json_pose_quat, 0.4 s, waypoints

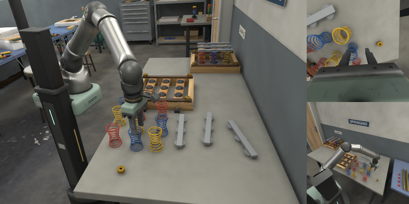R -235 -536 135, 1 0 -100, -100 -1 -1, 46. Base. Camera -841 -911 628, 79 39 -48, 41 -91 -6
{"arm": {"position": [-0.235, -0.536, 0.135], "rotation": [0.004, -0.710, 0.704, -0.002], "gripper": 0.046}, "base": [0.000, 0.000, 0.000]}

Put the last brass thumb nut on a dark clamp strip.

{"arm": {"position": [-0.329, -0.517, 0.069], "rotation": [0.002, -0.896, 0.444, -0.001]}}
